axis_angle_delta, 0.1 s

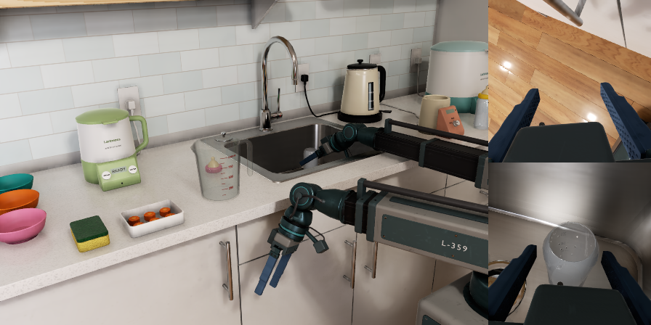R 932 -77 812, 78 17 -60, 21 -98 0, 80. L 456 438 744, 6 46 -89, 48 -79 -38, 75. Camera -271 901 1386, 81 -46 -35, -51 -86 -4

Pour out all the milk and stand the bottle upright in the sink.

right position: 0.0 0.0 0.0; rotation: -0.15 0.99 -0.07 0.1
left position: 0.0 0.0 0.0; rotation: 0.80 -0.30 -0.52 0.1
